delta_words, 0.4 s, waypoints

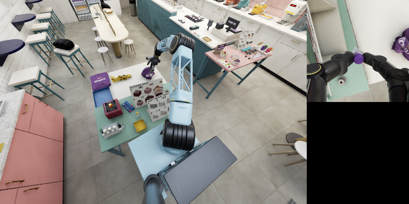R -28 819 990, -32 95 -2, -11 -1 99, 11, tips 0 -18 175, 30 98 175, 0 17 177, -30 99 175. Base. Camera 1163, 0 84 54, 100 0 0

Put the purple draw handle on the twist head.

R left 89 up 59 near 114 ccw 9 tipright 1 close 11t500526487i500500500m500459476r500500500 B500500500
